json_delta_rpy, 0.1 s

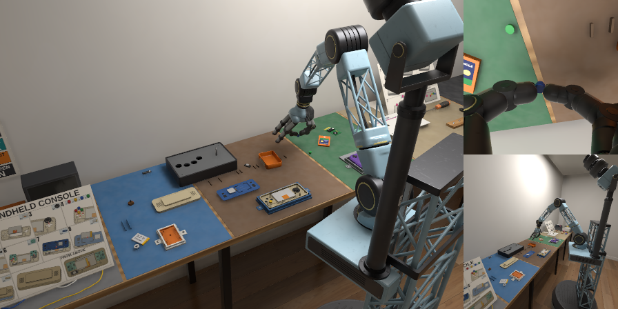R 698 -317 89, 15 -8 -99, 50 87 1, 6, tips 0 -16 158, 30 111 168, 0 13 160, -30 111 168. Base. Camera -438 1036 1115, 65 -53 -55, -65 -76 -3

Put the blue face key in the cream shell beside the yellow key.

{"arm": {"position": {"x": -11.3, "y": 22.6, "z": 4.5}, "rotation": {"roll": -0.3, "pitch": -2.8, "yaw": -1.3}, "grip": 0.00}}
